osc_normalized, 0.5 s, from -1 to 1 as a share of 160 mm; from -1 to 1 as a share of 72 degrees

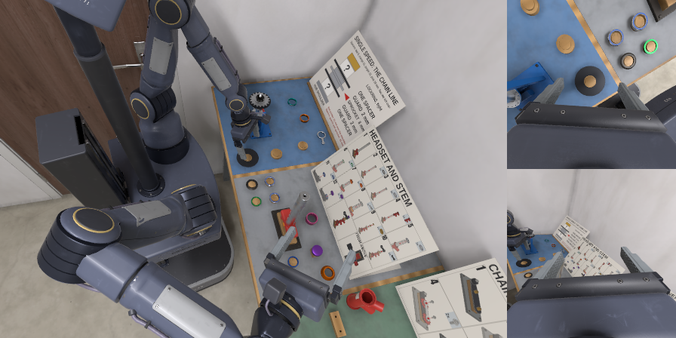R 251 -439 456, 85 52 -10, 51 -75 43, 110. L 340 33 101, 20 -22 -96, -74 -67 0, 104. Base. Camera 31 -515 995, 27 43 -86, 92 -39 9

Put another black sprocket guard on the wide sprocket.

[0.004, 0.000, -0.001, 0.000, 0.000, 0.000, -1.00, 0.002, -0.001, -0.223, 0.002, 0.001, 0.008, -0.89, 0.000, 0.000, 0.000]
